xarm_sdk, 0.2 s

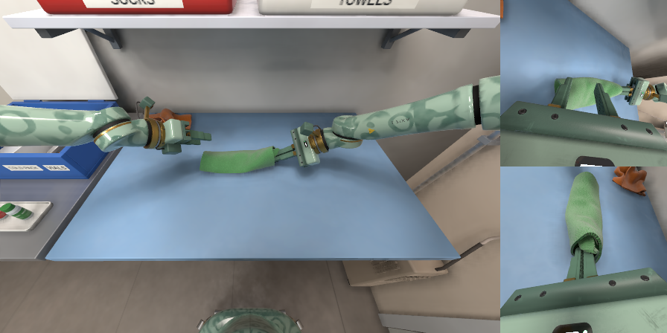R 575 -84 836, 14 79 -60, 87 19 45, 3. L 587 144 901, 54 -60 -58, -27 -78 56, 42. Base. Head 0 50. Camera 207 0 1228, 64 0 -77, 0 -100 0
right.set_servo_cartesian([574.9, -83.6, 836.2, 143.1, -41.4, 128.9])
right.set_gripper_position(23)
left.set_servo_cartesian([586.8, 144.2, 900.7, 136.3, -36.1, 10.4])
left.set_gripper_position(325)
base.move(0.0, 0.0, 0.0)
head.move(0.0, 50.0)

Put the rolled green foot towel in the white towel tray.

right.set_servo_cartesian([575.0, -83.9, 836.2, 143.1, -41.4, 128.9])
right.set_gripper_position(0)
left.set_servo_cartesian([586.6, 140.2, 898.2, 136.0, -19.7, 26.1])
left.set_gripper_position(402)
